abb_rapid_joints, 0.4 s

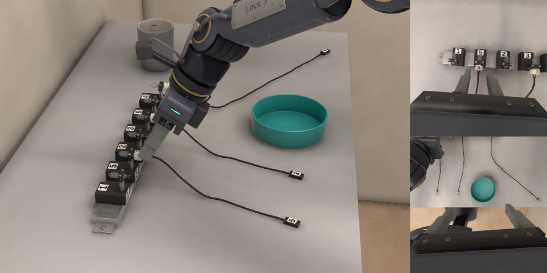R joints 4 8 4 91 -21 82 3, 416 -304 323, 0 0 -100, 0 -100 0, 110. L joints -42 75 -13 60 -38 40 56, 621 -136 77, 50 3 -86, -8 -99 -9, 32. Torso joints 528. Camera 471 774 671, 6 -85 -53, -100 -7 0
T_ROB_R: MoveAbsJ [4.0,7.7,4.0,91.1,-20.8,81.8,3.1], vmax, fine, tool0;
T_ROB_R: g_MoveTo 110.0;
T_ROB_L: MoveAbsJ [-41.8,74.8,-12.6,59.9,-37.5,39.8,56.4], vmax, fine, tool0;
T_ROB_L: g_MoveTo 32.4;
Set_torso [527.7];

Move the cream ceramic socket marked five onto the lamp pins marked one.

T_ROB_L: MoveAbsJ [-40.6,77.2,-12.7,57.6,-37.5,39.2,55.9], vmax, fine, tool0;
